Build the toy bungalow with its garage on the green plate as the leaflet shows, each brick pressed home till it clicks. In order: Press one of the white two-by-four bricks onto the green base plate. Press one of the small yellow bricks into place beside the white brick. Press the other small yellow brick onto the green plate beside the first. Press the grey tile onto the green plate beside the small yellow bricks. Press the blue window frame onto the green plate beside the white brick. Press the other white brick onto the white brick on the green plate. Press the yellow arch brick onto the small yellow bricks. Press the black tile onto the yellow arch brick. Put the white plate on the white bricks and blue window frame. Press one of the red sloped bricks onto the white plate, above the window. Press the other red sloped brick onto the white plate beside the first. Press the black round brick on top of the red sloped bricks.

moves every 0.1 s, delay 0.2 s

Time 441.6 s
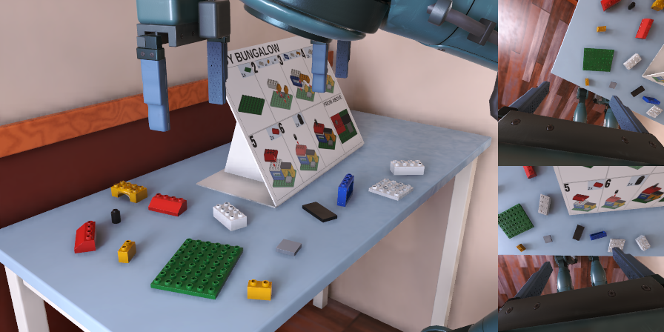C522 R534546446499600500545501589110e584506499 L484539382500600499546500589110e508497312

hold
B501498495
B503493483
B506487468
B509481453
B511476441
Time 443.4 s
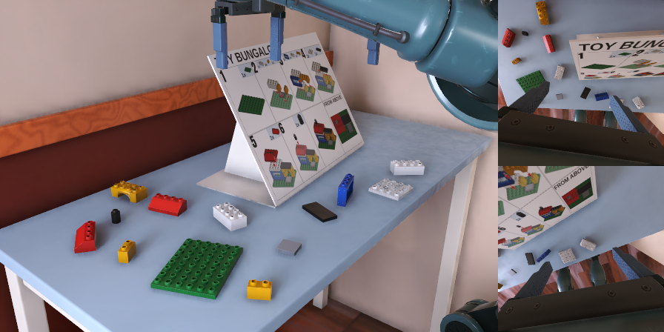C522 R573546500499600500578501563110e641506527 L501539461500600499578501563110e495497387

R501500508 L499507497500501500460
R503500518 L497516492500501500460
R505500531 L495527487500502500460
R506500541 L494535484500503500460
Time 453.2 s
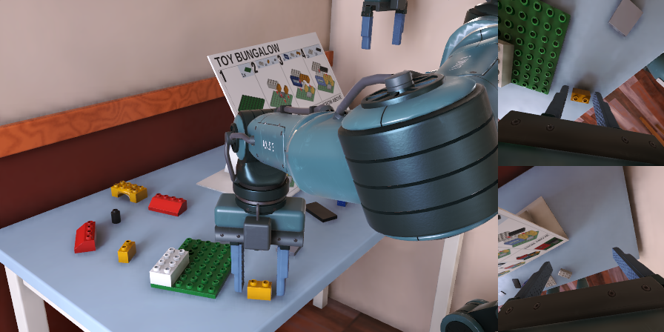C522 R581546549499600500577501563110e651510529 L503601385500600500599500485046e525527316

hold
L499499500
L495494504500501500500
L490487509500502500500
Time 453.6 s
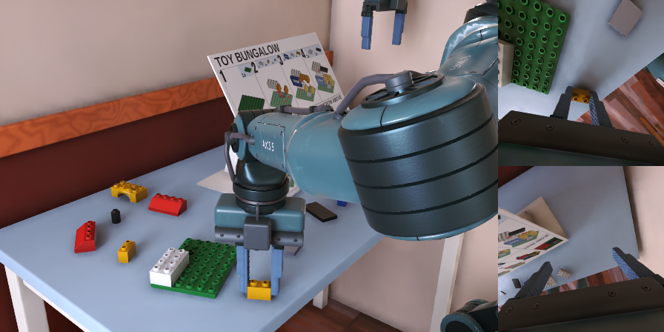C522 R581546549499600500577501563110e651510529 L503601385500600500599500485031e525527316

L480480517500503500500
L472476524500505500500
L467474528500507500500
L466474529500507500500
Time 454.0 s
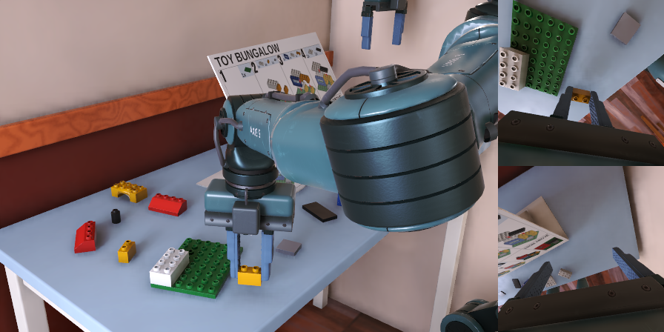C522 R581546549499600500577501563110e651510529 L499596389500600500598500482031e521526319

L468482527501506500500
L473494523501505500500
L481511516500503500500
L489525509
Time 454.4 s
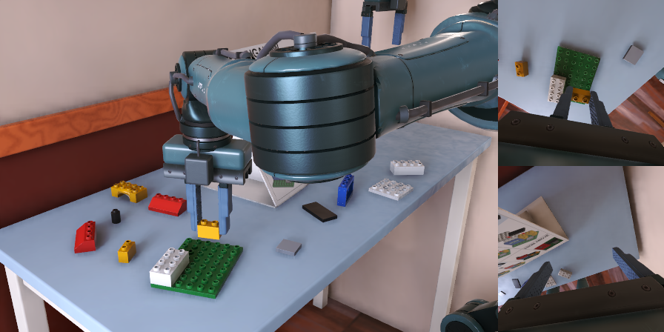C522 R581546549499600500577501563110e651510529 L485586401501600500596500473031e508523330

L495528504
L498521501
L500511500
hold
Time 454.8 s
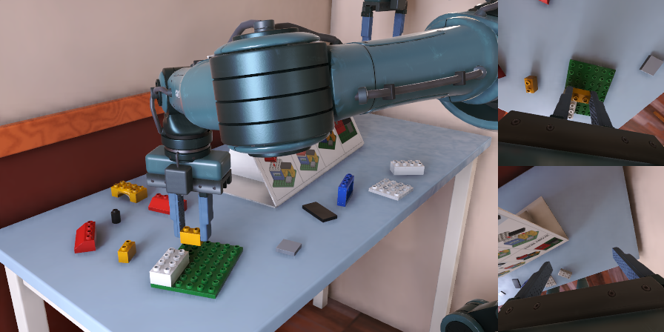C522 R581546549499600500577501563110e651510529 L479594406501600500595499470031e503522337

hold
hold
hold
hold
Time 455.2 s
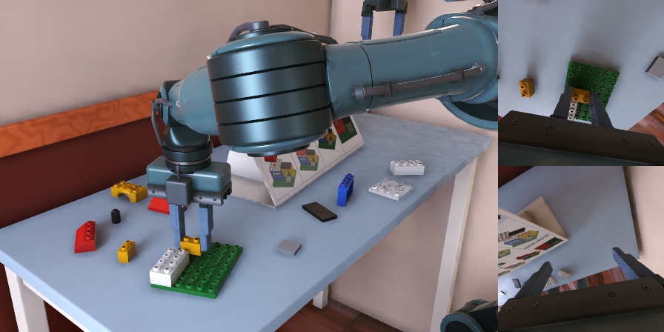C522 R581546549499600500577501563110e651510529 L479597406501600500595499470031e503522338

L499501498
L498503497
L499504497
L500503499
L500503500
L500504500
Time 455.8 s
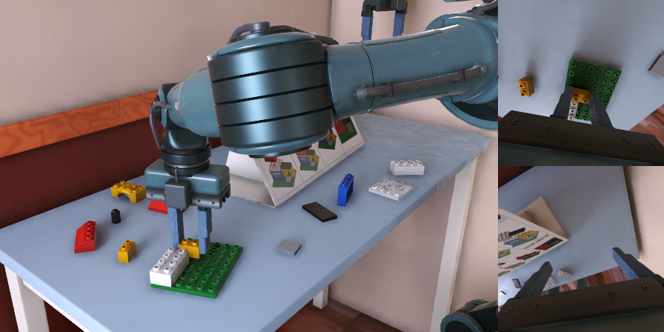C522 R581546549499600500577501563110e651510529 L479598406501600500595499470031e503522337

L500505500
L500506500
L500508500
L500507500501500500500
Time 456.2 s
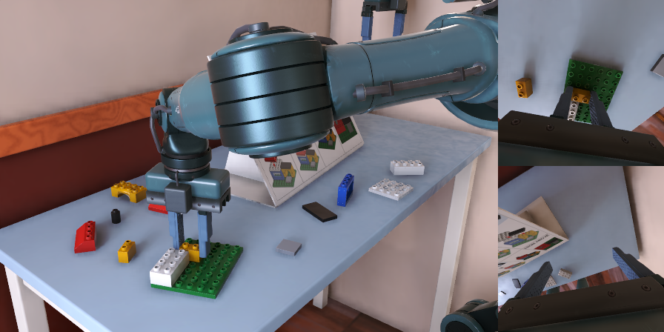C522 R581546549499600500577501563110e651510529 L479599405501600500595500470031e503522337

L500508500
hold
hold
L500504500
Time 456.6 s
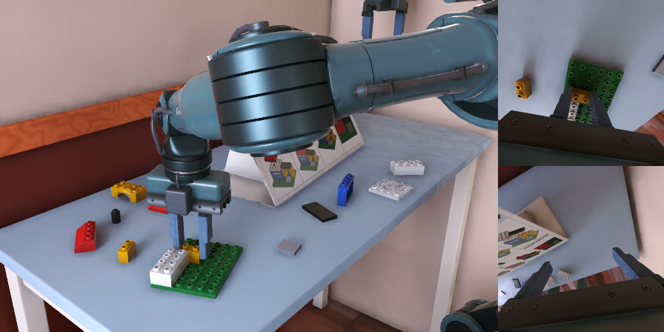C522 R581546549499600500577501563110e651510529 L479600406500600501595500470031e503522338

L500501500500500500500
L500500500
L500500500500500500510
L500500500500500500508
hold
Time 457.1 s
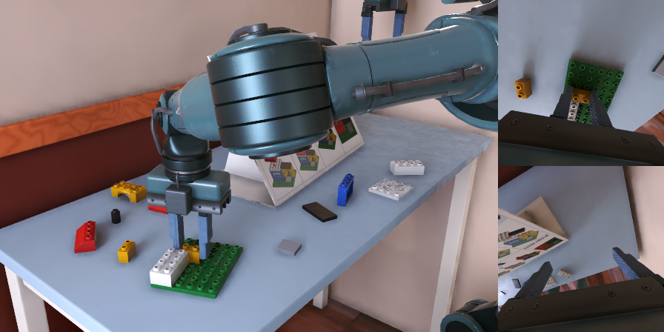C522 R581546549499600500577501563110e651510529 L479600406500600500595500470031e503523337

hold
L500499500
L500493500
L500484500
L498474501
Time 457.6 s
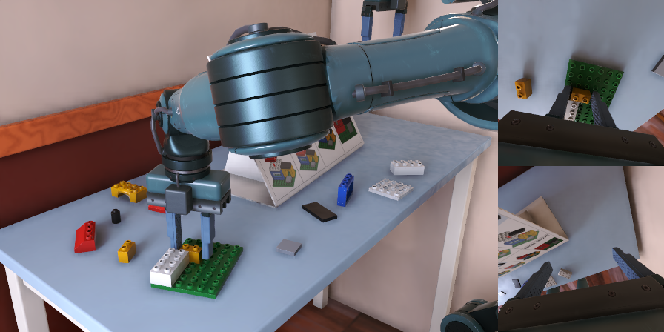C522 R581546549499600500577501563110e651510529 L479599406500600500595500470039e503522337

L495468501500500500491
L488473502500499500500
L480482503500498500500
L470496504500496500500
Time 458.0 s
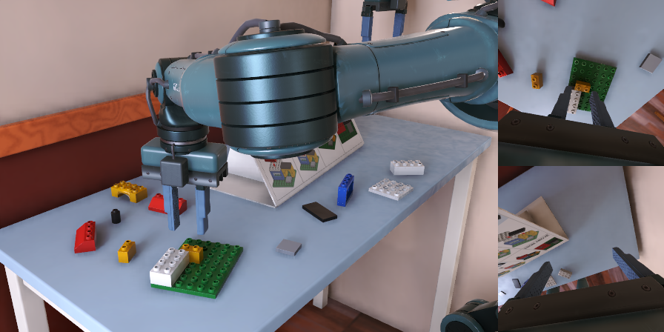C522 R581546549499600500577501563110e651510529 L477588406500600501595500470030e504522336

L462508505500494500500
Re499500500 L461514505499494500500e486495524
L465514505499495500500e488495523
L473510504500496501500e491497518
